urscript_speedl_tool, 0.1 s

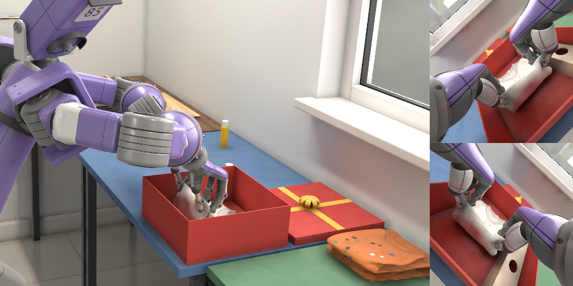R 15 660 1508, -1 100 -1, 75 1 66, 2, tips 14 34 125, 22 50 125, 3 52 126, -12 47 122. L -39 658 1618, -1 100 0, -98 -1 -20, 1, tips 15 -36 125, 21 -52 126, 4 -52 127, -13 -47 122. Base. Camera 753, 2 32 95, 100 -6 0

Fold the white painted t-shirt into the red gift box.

speedl(in_tool([0.014, -0.036, 0.051, 0.12, 0.02, -0.01]), a=5) # right
rq_move(255) # right
set_thumb([0.000, 0.000, 0.000]) # right
set_index([0.000, 0.000, 0.000]) # right
set_middle([0.000, 0.000, 0.000]) # right
set_ring([0.000, 0.000, 0.000]) # right
speedl(in_tool([0.011, 0.039, 0.051, -0.16, 0.06, 0.00]), a=5) # left
rq_move(255) # left
set_thumb([0.000, 0.000, 0.000]) # left
set_index([0.000, 0.000, 0.000]) # left
set_middle([0.000, 0.000, 0.000]) # left
set_ring([0.000, 0.000, 0.000]) # left
set_base([0.000, 0.000, 0.00])
